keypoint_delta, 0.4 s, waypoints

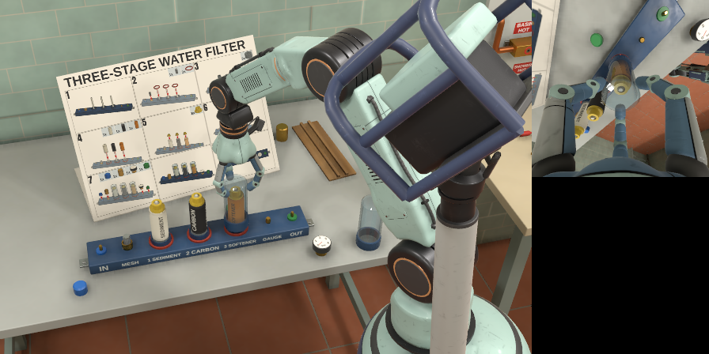R -63 1097 1247, 0 100 0, 40 0 -92, 48, tips 0 -31 146, 28 16 146, -29 16 146. Base. Camera 1266, 0 65 76, 100 -1 0

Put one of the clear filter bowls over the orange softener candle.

R500501502522501489479501509t500515495i481490493m519489492
